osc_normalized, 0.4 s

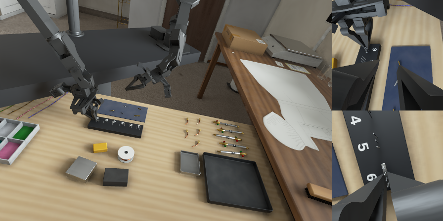R 312 -153 32, 16 15 -98, 70 -71 1, 3. L 318 -10 128, -31 -70 -65, -62 67 -42, 22. Camera 820 -384 558, -49 61 -63, 65 73 21

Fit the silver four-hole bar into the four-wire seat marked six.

[0.006, 0.006, -0.031, 0.010, -0.002, -0.004, 1.00, 0.000, 0.000, 0.000, 0.000, 0.000, 0.000, 0.35]
